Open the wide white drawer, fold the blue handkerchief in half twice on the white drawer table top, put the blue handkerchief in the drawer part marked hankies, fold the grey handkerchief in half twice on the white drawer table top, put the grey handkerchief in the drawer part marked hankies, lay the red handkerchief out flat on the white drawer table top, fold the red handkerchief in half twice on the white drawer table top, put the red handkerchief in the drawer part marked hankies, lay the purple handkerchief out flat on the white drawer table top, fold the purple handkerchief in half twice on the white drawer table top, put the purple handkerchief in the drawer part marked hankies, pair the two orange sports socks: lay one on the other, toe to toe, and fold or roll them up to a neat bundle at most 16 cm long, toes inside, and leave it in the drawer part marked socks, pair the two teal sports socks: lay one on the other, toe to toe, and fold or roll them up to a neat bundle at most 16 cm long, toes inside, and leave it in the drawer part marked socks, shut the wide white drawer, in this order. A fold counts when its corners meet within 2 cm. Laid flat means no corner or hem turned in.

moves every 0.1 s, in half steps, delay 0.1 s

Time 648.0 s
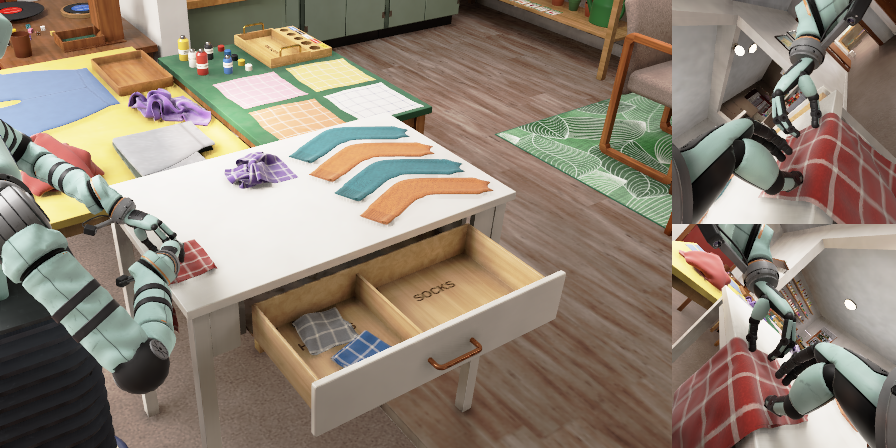C533 R414747578505588547508452588024t512521604i518558606m504558605e421712463 L404747593545588485417548529024t513479604i518443605m503442605e303712647

Lt502507502
hold
Rt501496501
hold
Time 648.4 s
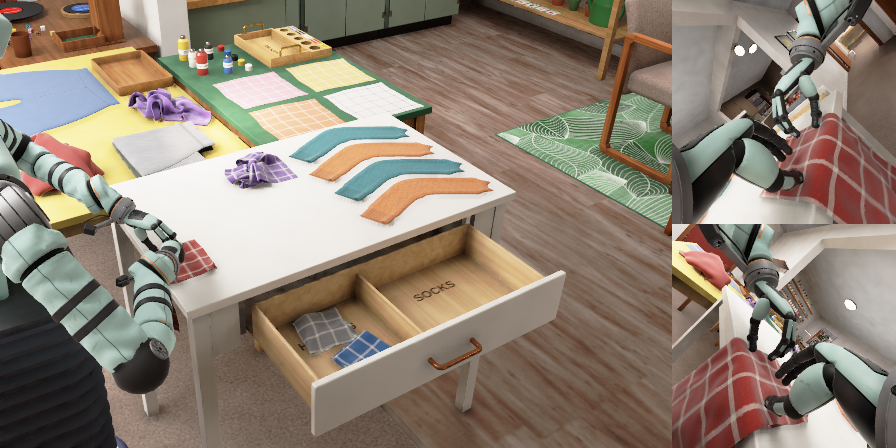C533 R414747578505588547508452588024t512521604i518558606m504558605e421712463 L404747593545588485417548529024t513478605i518443605m503442605e303712647

Lt502508500
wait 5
Rt502496501
hold
R502504501 L502506501
R508504506 L508506506
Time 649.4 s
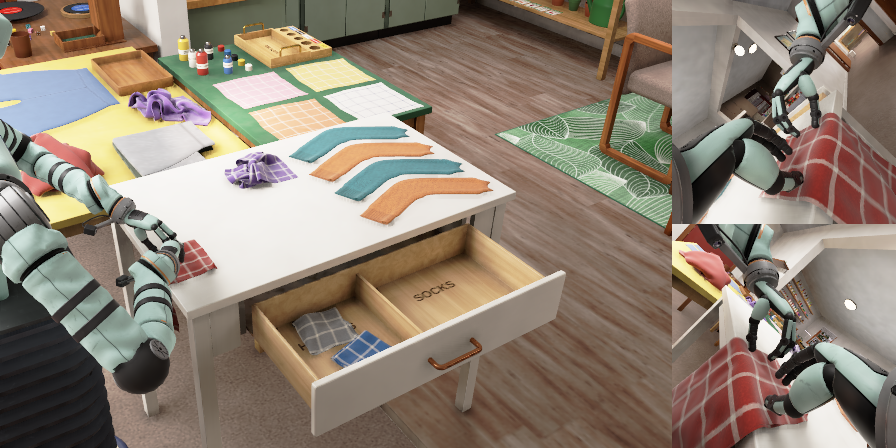C533 R414747578505588547508452588024t513521605i518558606m504558605e421712463 L405747593545588485417548529024t513479604i518443605m503442605e303712647

R514504512 L515506510
R521506515t499497500 L522508513t499506501
R527506518 L525508517
R527506518t497497500 L525508517t496505501
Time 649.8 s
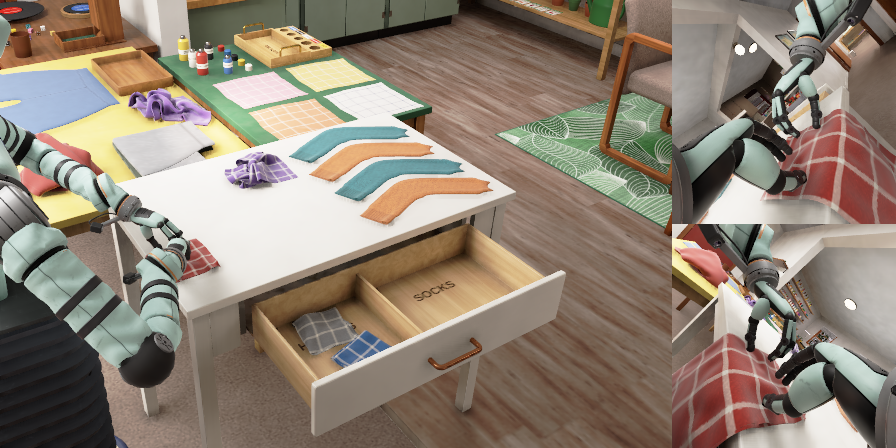C533 R418747581504588547508452588024t515521605i518558606m504558605e424711466 L408747595545588484417548529026t516480605i518443605m503442605e306711648

R525504517 L525506517
R525504517 L525506517t495505501
R525504517t497496501 L525506517t495505500
R525504517 L523508516t495505500
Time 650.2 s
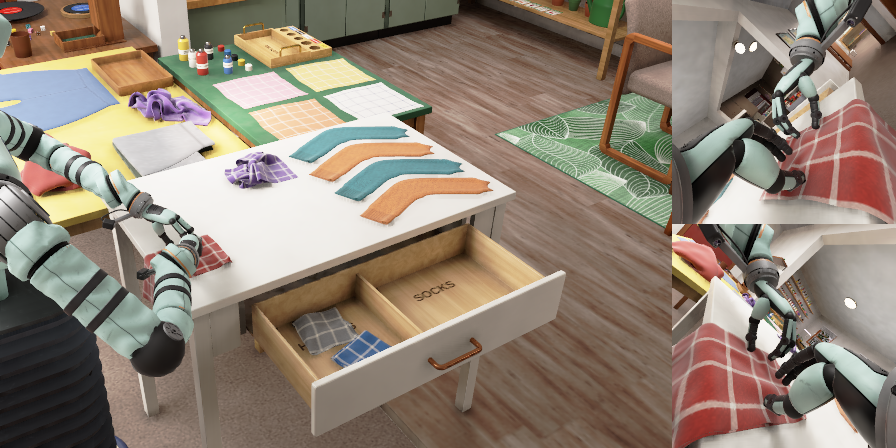C533 R424747585504588547508452588024t514521604i518558606m504558605e427709469 L414747599545588484417547529025t514479605i518443605m503442605e310708650

R525504517 L525508517
R525504517 L525506517
R525504517t498496500 L523506516
R523506516 L523506516
